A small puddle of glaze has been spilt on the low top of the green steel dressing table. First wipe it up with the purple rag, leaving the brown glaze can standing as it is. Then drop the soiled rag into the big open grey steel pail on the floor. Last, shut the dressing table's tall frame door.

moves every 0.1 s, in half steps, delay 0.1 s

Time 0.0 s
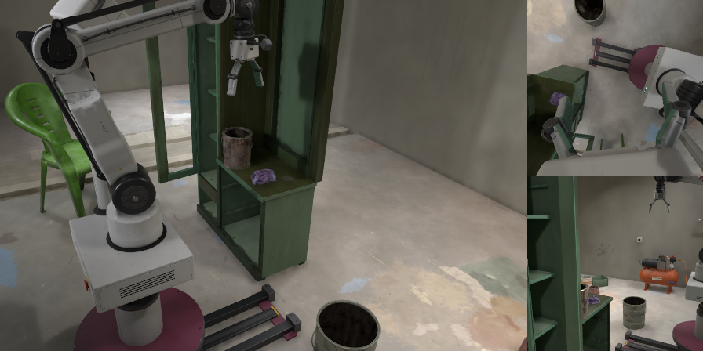C529 R488597563506600493442498418126e371560513

hold
R500510512501494498500
R501524529500486496500
R502546552501474491500
R502562571503466488500
R502576587504458486500
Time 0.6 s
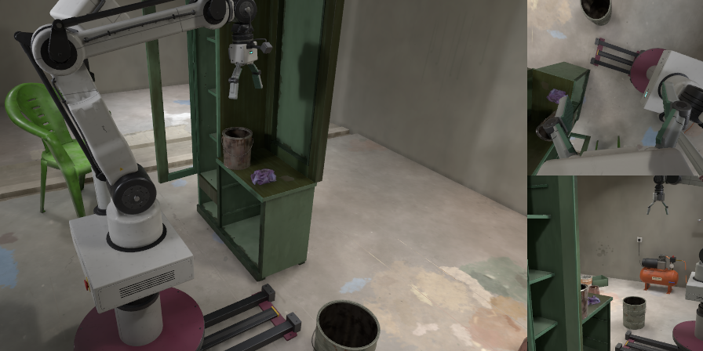C529 R488604570511599495453501412126e372560510

R503582597505456484500
R502588602505454484500
R503590604505454484500
R502592606505456484500
R504594607505458484500
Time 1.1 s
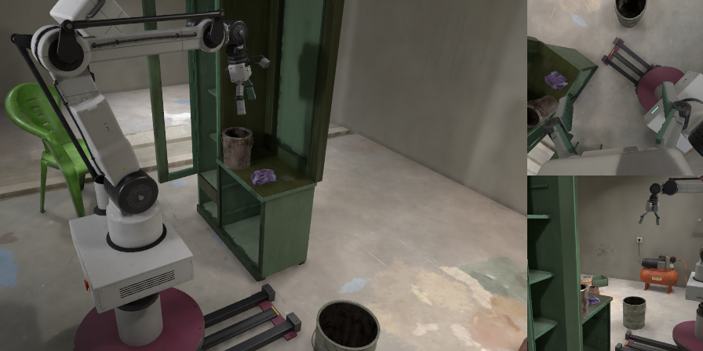C529 R489620589522598502482506402126e375560507

R504594607505460484500
R505594605505460484500
R505592605506462485500
R505594605506464485500
R505594605505466487500
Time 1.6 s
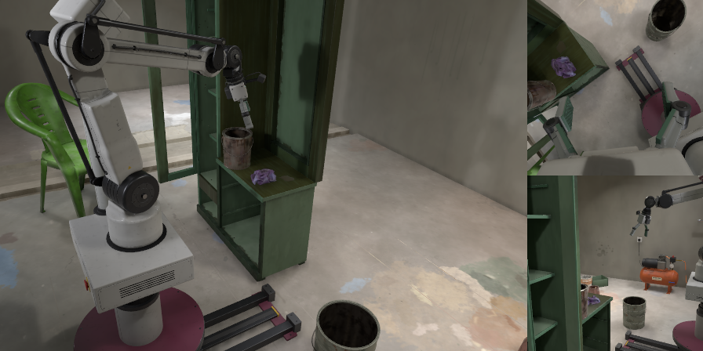C529 R490641612531594512512509401126e386557511

R505594605504468486500
R507594605504470486500
R507594605505470487500
R509596603505472487500
R507596602505474487500
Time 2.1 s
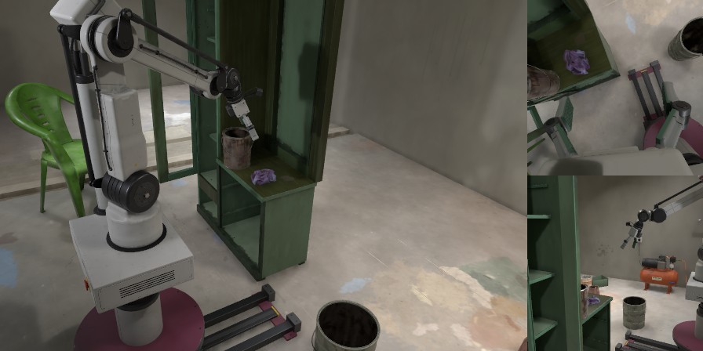C529 R492661635537590523535509407126e400555526

R507596602504476489500
R508596600504476489500
R510596601504478489500
R512598600503478488500
R513598599502480489500
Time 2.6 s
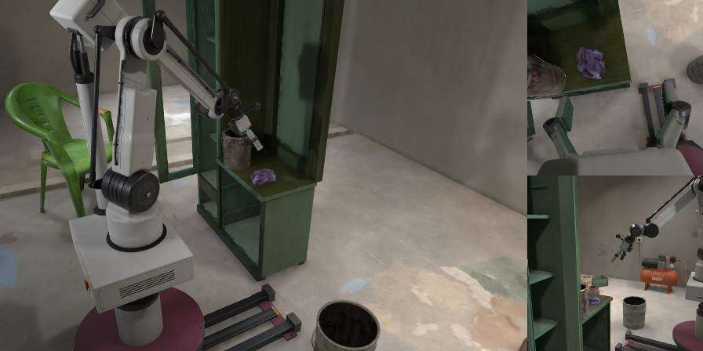C529 R494682657541585532552507415126e414558549

R514600597502480489500
R515600595503482490500
R517602596503484490500
R519602593503486490500
R523604590503486490500
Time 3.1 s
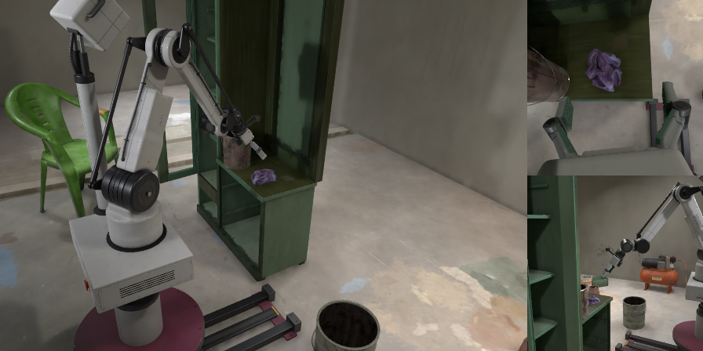C529 R497704678543581539564504423126e427569575

R523598583502488492500
R524590573501490494500
R522578560501492494500
R524570549501494494500
R522562541
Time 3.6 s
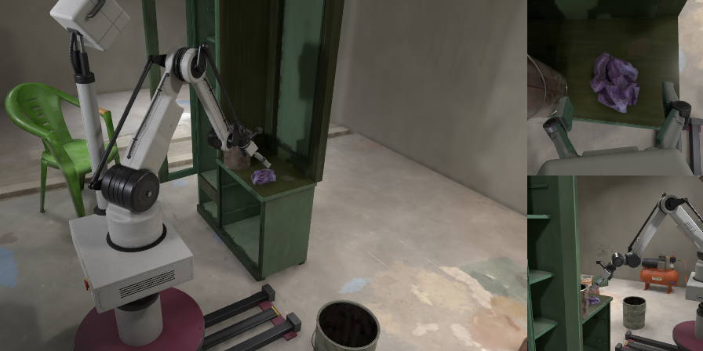C529 R502724694544578544570501428126e437586596

R521554536502496497500
R515538525
R509520512501498498500
hold
hold
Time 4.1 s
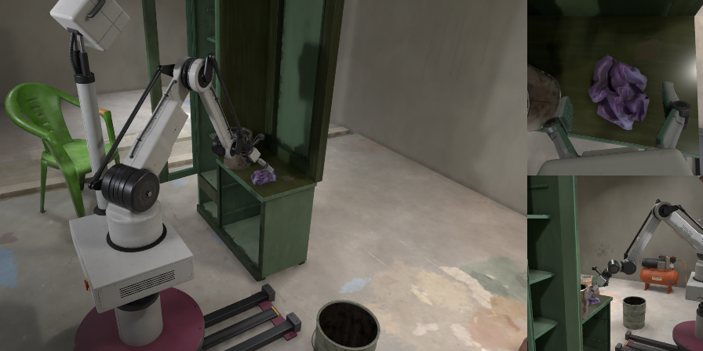C529 R506733700545577546571500430126e441596604

R502504501500500500460
R504516505500500500460
R508530510500500500460
R512542512500500500460
R513546513500500500467
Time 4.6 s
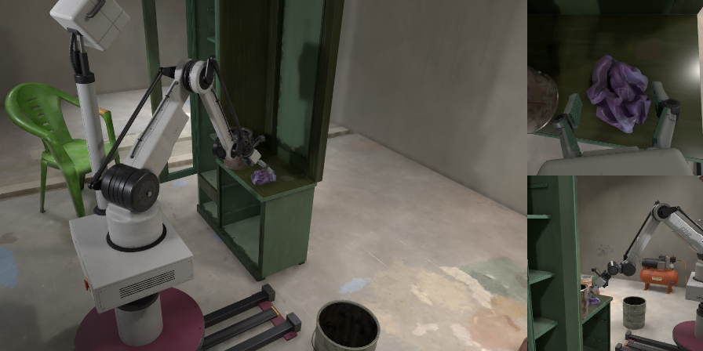C529 R507736701545577546571500430099e442598605

R513546513
R512542512
R509528508
hold
hold
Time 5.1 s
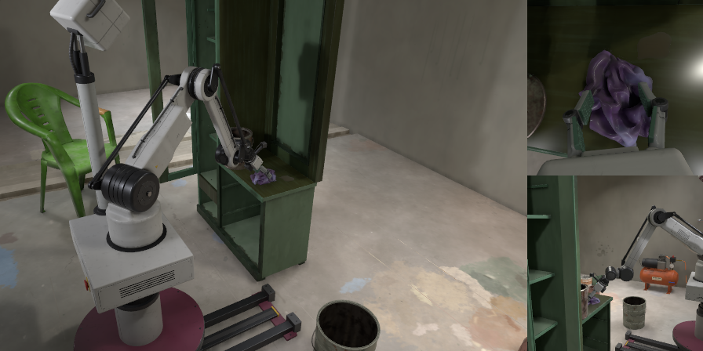C529 R509744704545577546571500430073e445606610

R500500500500500500490
R500500500500500500490
R500500500500500500490
R500500500500500500490
R500500500500500500490
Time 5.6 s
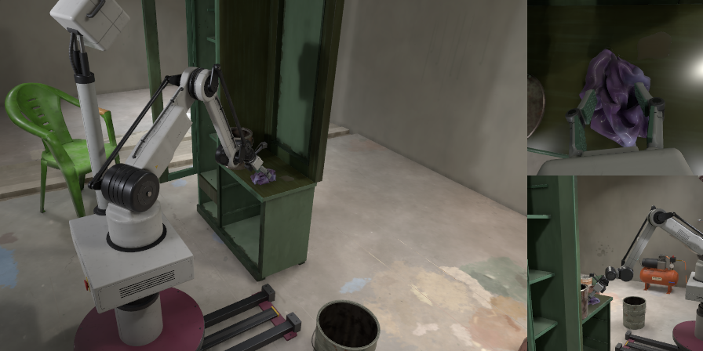C529 R509745704545577546571500430056e446606610

R500500500500500500490
R500500500500500500490
R500500500500500500490
R500500500500500500490
R500500500500500500490
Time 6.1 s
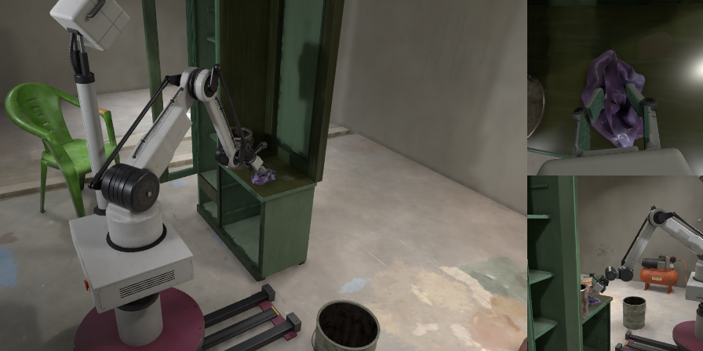C529 R509745704545577546571500430033e446606610

R500500500500500500490
R500500500500500500490
R500500500500500500490
R500500500500500500492
R500500500500500500494
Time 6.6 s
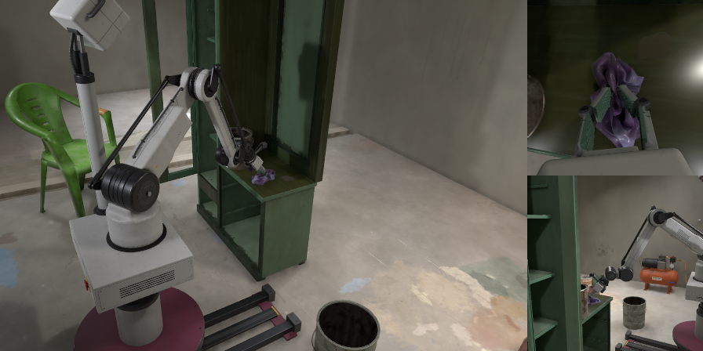C529 R509745704545577546571500430011e446606610

hold
hold
hold
hold
hold
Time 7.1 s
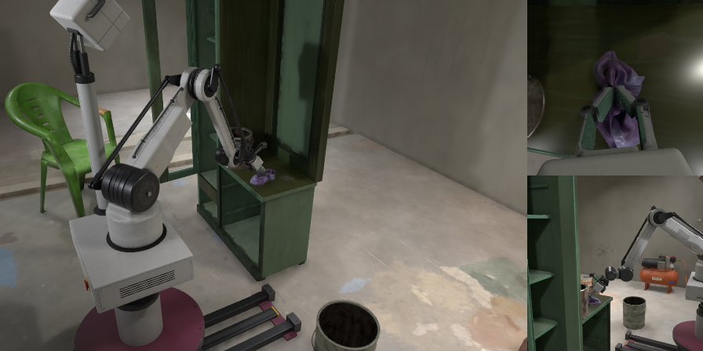C529 R509745704545577546571500430005e446606610

hold
hold
hold
hold
hold
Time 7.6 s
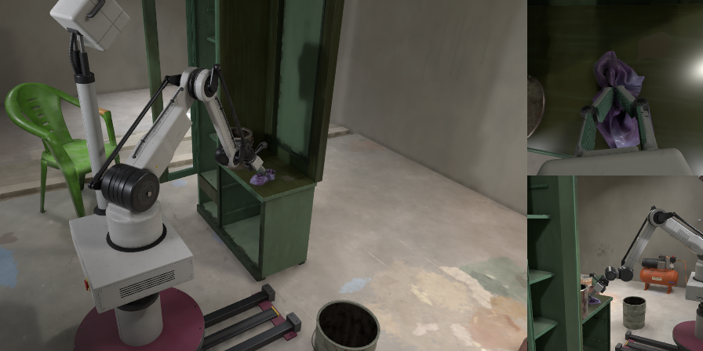C529 R509745704545577546571500430005e446606610

hold
hold
hold
hold
hold
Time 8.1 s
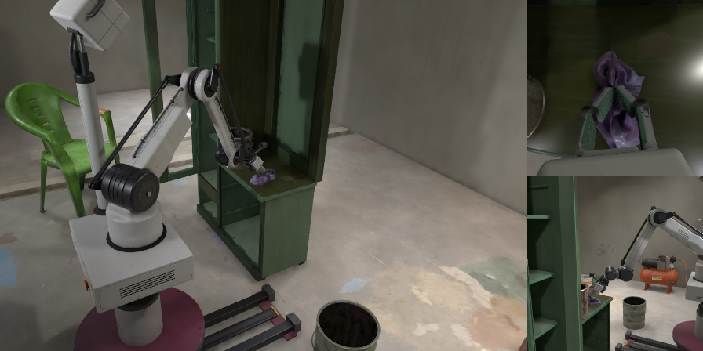C529 R509745704545577546571500430005e446606610

hold
hold
hold
hold
hold
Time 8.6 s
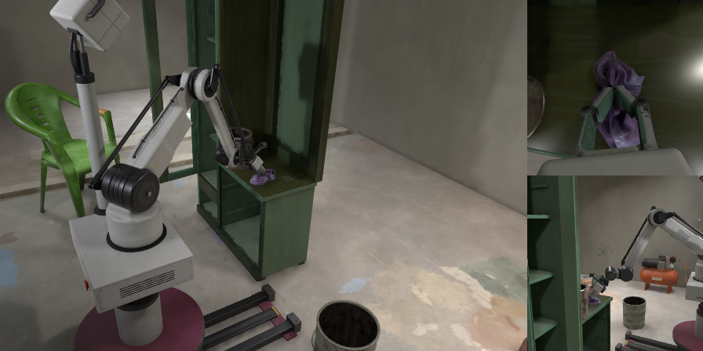C529 R509745704545577546571500430005e446606610

hold
hold
hold
hold
hold
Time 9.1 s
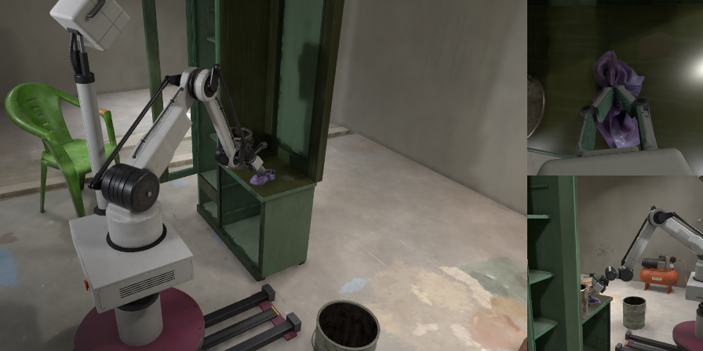C529 R509745704545577546571500430005e446606610

hold
hold
hold
hold
hold
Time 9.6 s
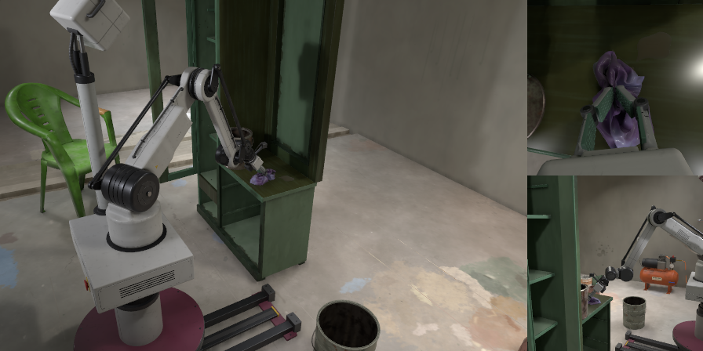C529 R509745704545577546571500430005e446606610

hold
hold
hold
hold
hold
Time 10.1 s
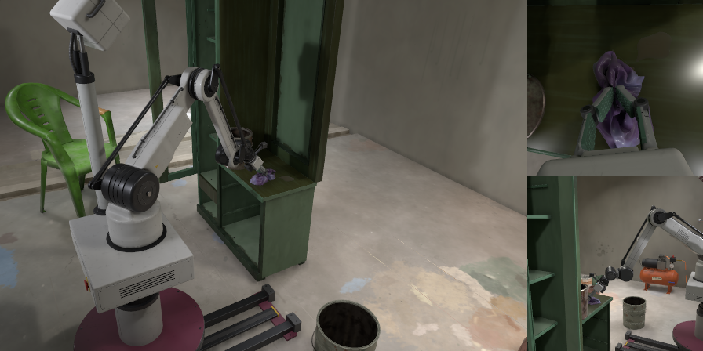C529 R509745704545577546571500430005e446606610

hold
hold
hold
R523502509500504500500
R548504517500506500500
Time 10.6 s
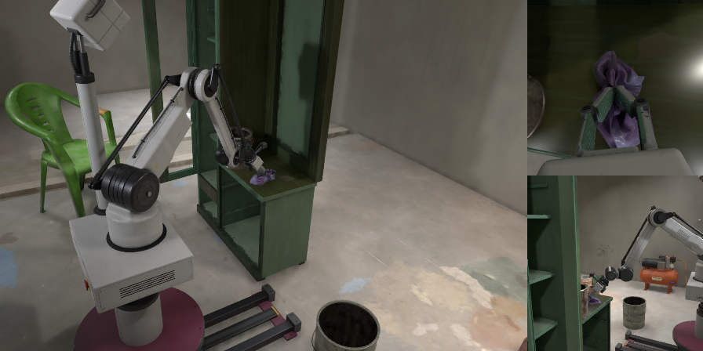C529 R509745704545577546571500430005e446606610

R572506524500508500500
R583506529501510498500
R587506531501510498500
R586506528502510497500
R584506515502508497500
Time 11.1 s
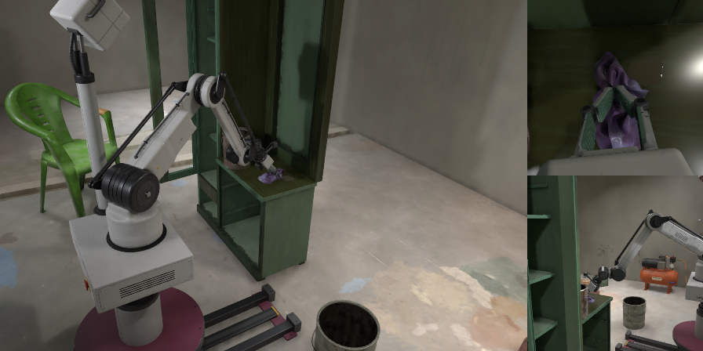C529 R525746709548577543566500425005e451613611

R581506501502508497500
R569504483
R560504466
R551502454
R547502449
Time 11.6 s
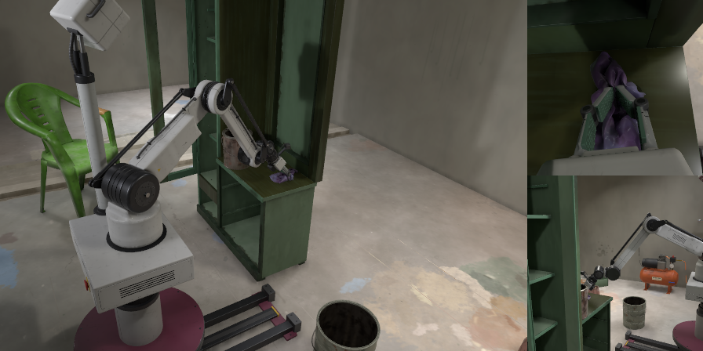C529 R540747707551576541563500423005e458618610

R542502448
R536504456
R519502479
R499502506
R476502532
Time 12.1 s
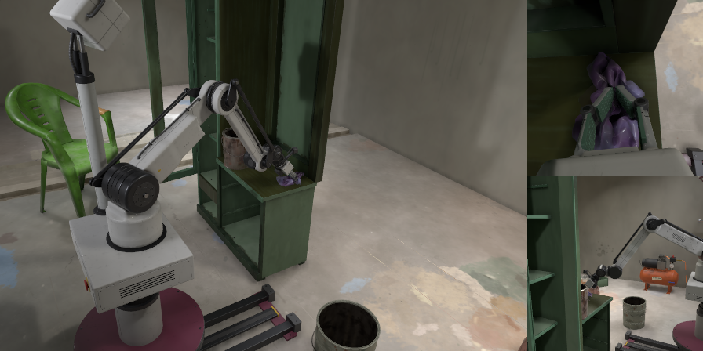C529 R548747699551575542563500423005e463617606

R460502551
R451502562
R449502565
R457502556
R471502541
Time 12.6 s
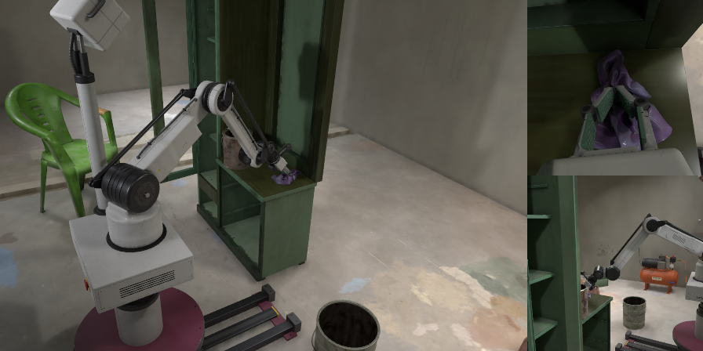C529 R540747709551575541563499422005e458619610

R490502517
R508502495
R527502470
R543502451
R551502442
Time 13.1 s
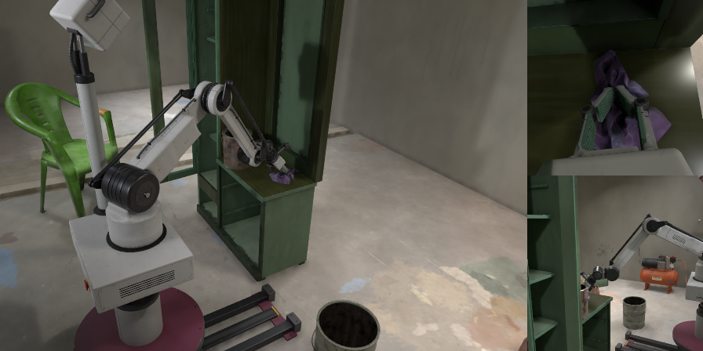C529 R540747710551575541563500423005e457620611

R554502441
R544502449
R534502462
R513502487
R497502510
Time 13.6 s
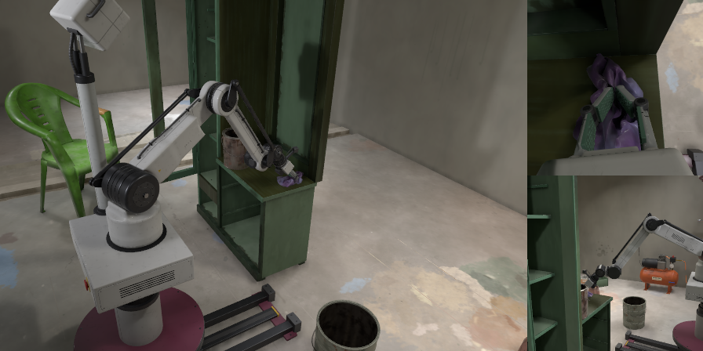C529 R549747699551575542563500423005e463618606

R475502534
R461502554
R450502564
R449502565
R458502554
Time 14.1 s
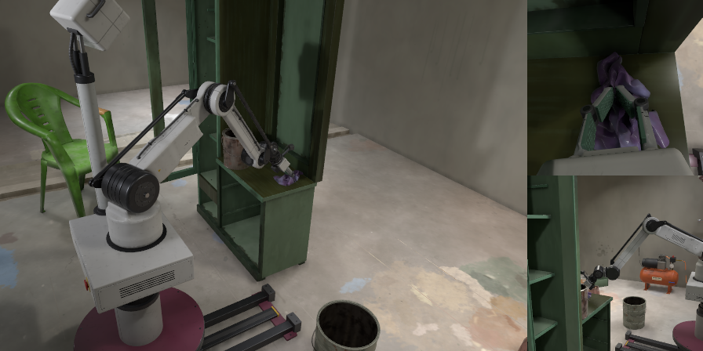C529 R543747708551575541563500422005e460619609

R471502541
R490502517
R508502495
R527502470
R542502453
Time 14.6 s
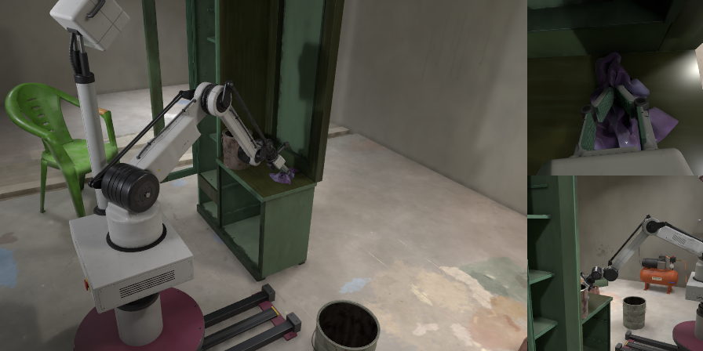C529 R539747713551575541563499422005e457621612

R551502442
R553502438
R544502449
R534502462
R519502479
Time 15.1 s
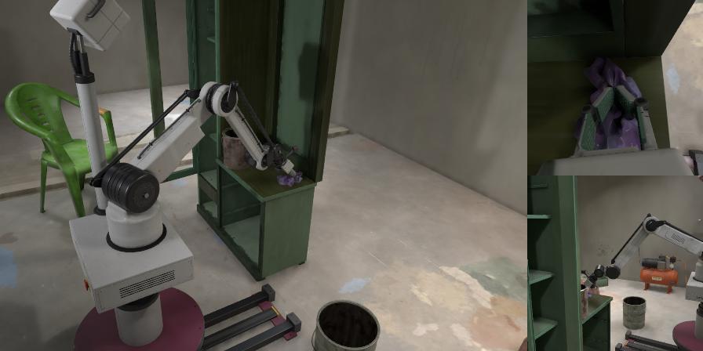C529 R549747701551575542563500423005e463619607

hold
hold
hold
hold
R486506503
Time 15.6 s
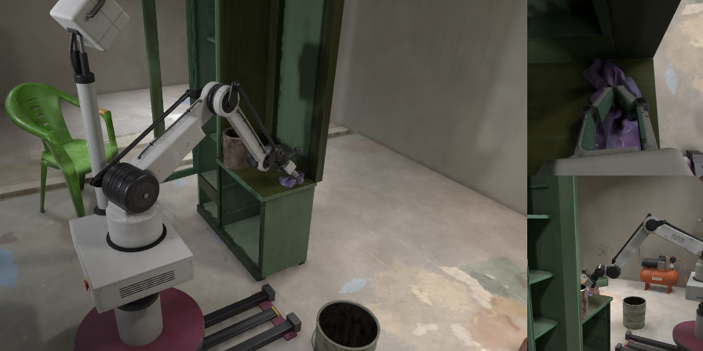C529 R551747699551575542563500423005e464618605

R470510508
R450510521
R436510534
R427510545499500502500
R425510548
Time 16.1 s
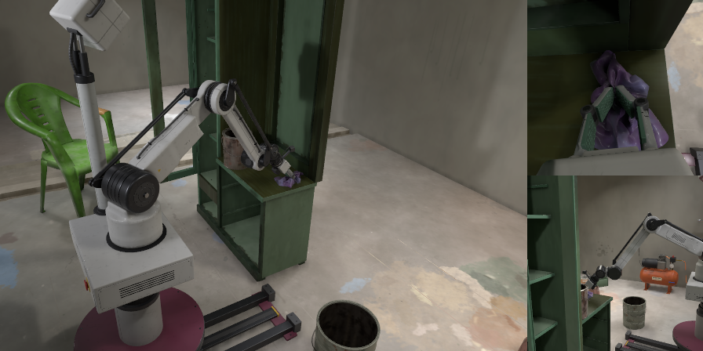C529 R543747703552575542563500422005e461618607

R437510539
R453510528
R478510510
R501510491
R523510469
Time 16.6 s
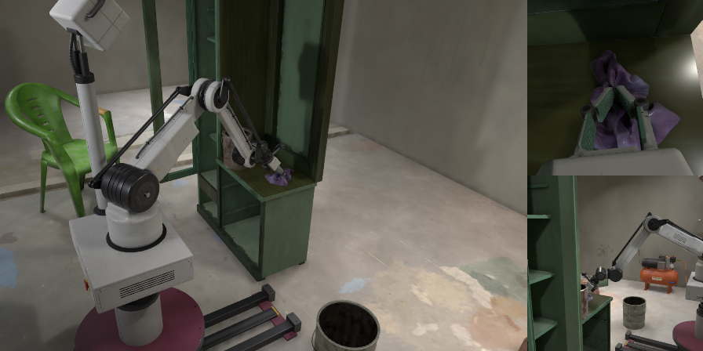C529 R533747708551575542563500422005e455617611

R540510449
R551510437
R554510437
R546510446
R535506458
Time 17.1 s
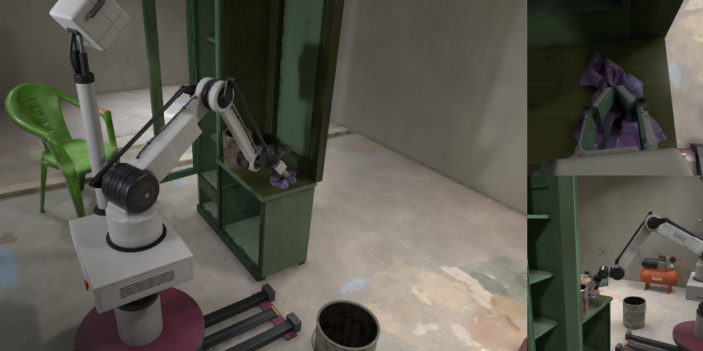C529 R541747698551575542563501423005e459615607

R519484465
R508458463497502501500
R502432450497504501500
R499422434499508502500
R503426418499512502500
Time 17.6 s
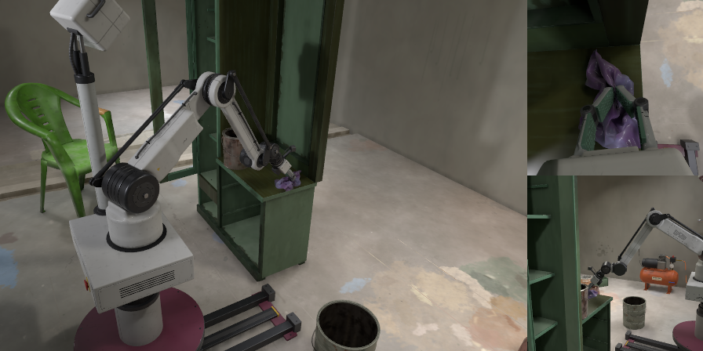C529 R544740689551576541562500422005e461608601

R506434404499516502500
R509444398496518502500
R511454404498518503500
R508470435
R504486465
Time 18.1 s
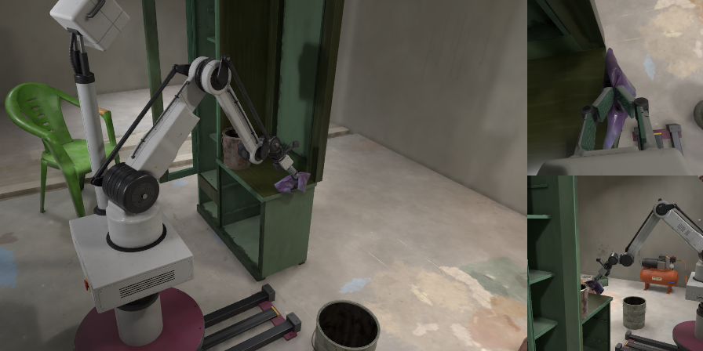C529 R545727669554577534553500415005e457593589

hold
hold
hold
hold
hold
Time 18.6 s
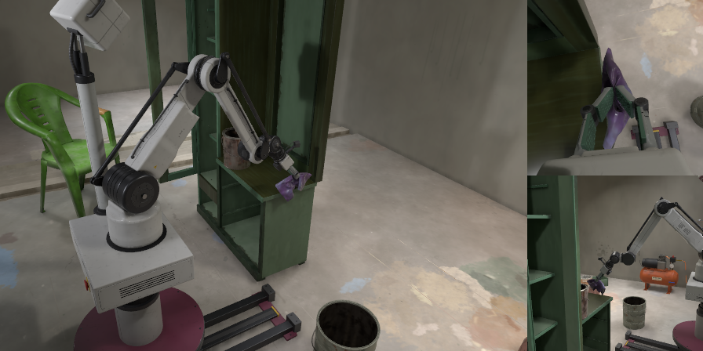C529 R545726666554578533552500414005e457591587

hold
hold
hold
hold
hold
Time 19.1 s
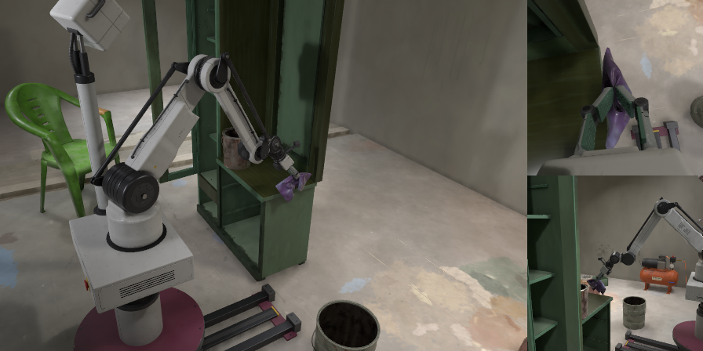C529 R545726666554578533552500414005e457591587

hold
hold
hold
hold
hold
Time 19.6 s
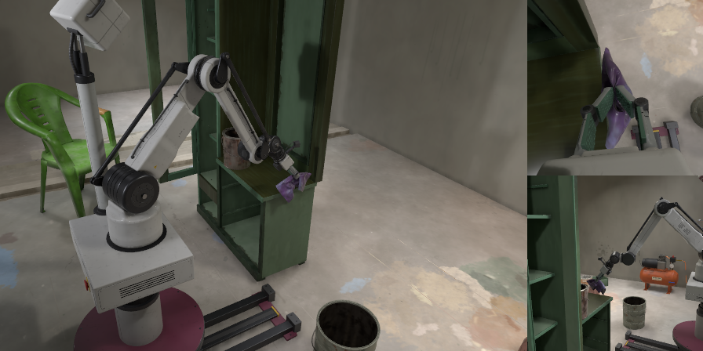C529 R545726666554578533552500414005e457591587

hold
hold
hold
hold
hold
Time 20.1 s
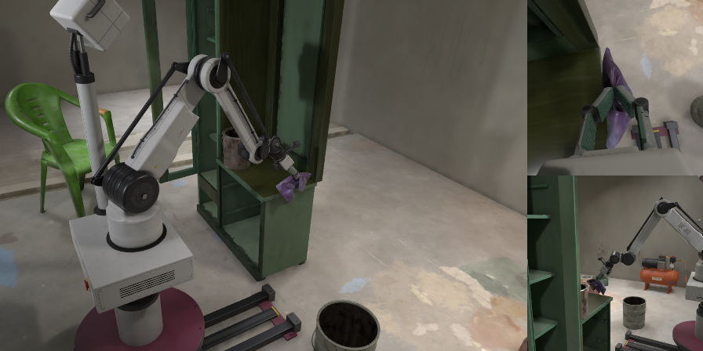C529 R545726666554578533552500414005e457591587

hold
hold
hold
hold
hold
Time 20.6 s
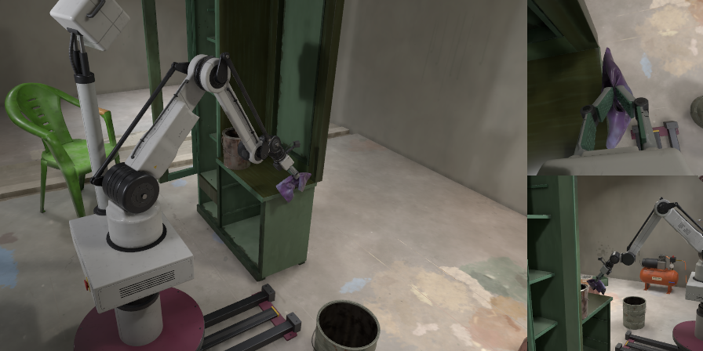C529 R545726666554578533552500414005e457591587

hold
hold
hold
hold
hold
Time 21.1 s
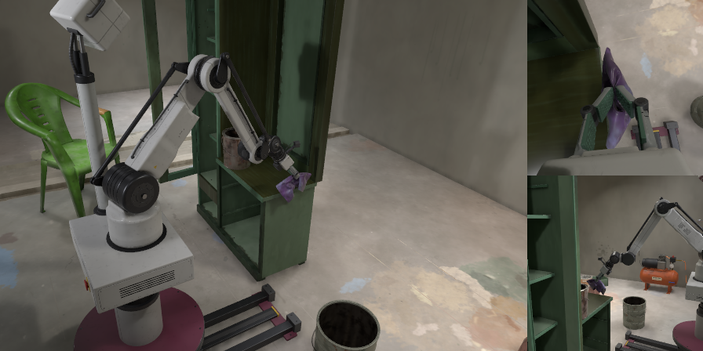C529 R545726666554578533552500414005e457591587

R512496468500506500500
R526494434500510500500
R538492397500514500500
R543494381499516502500
R546496372499518502500
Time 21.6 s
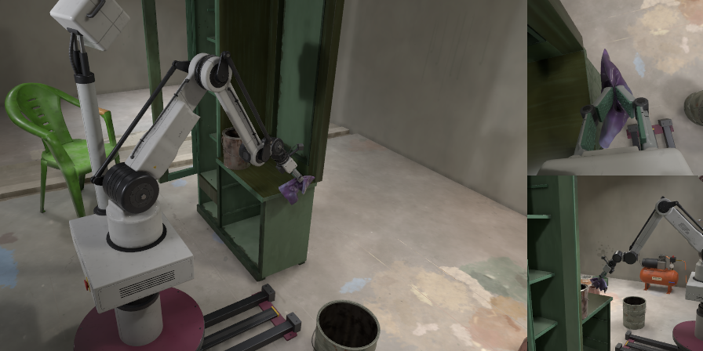C529 R550725655556577530547500412005e458589583

R547498370497520501500
R547502370498520499500
R547506370498520499500
R547510370500520500500
R547512370500522500500
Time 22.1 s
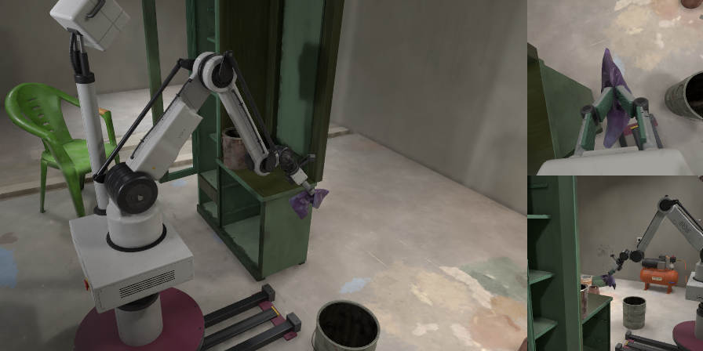C529 R560725627559578522534500406005e463586573

R546516372500522500500
R546518372500522500500
R546522372497520501500
R546526372497520501500
R545530373497522501500
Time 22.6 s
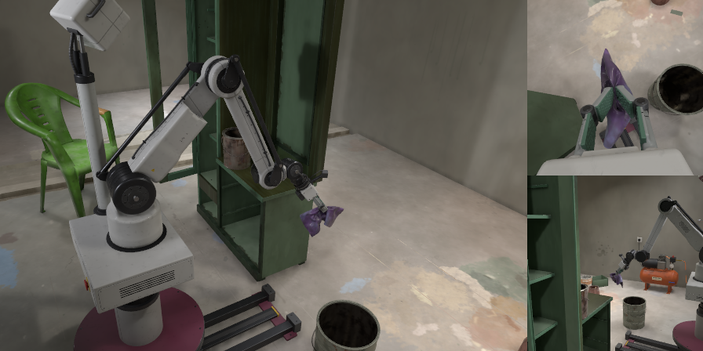C529 R570729599561578512519500402005e470586562

R545534373500522500500
R544538375500522500500
R543544377500520500500
R542548378500520500500
R543552381499520502500
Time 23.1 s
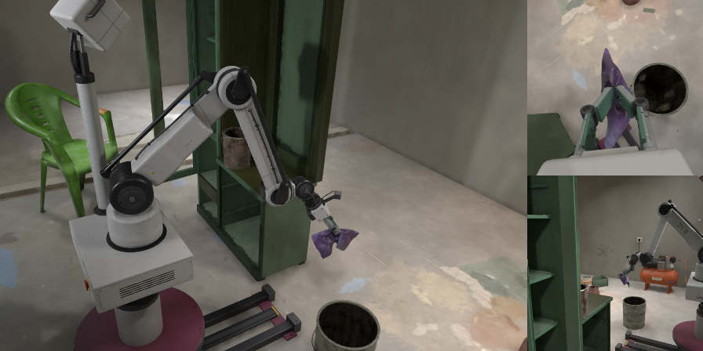C529 R579737572563578503504501400005e480592553

R542558383499520502500
R542564387497520501500
R539574391498518499500
R535582398498516499500
R531590409500514500500
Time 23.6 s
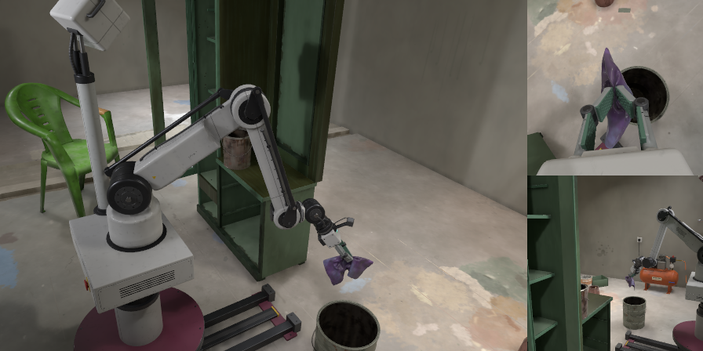C529 R589753545562578493489500401005e494606541

R526594425500512500500
R519590444499510502500
R515584460
R508572475499504502500
R506560482500504500500
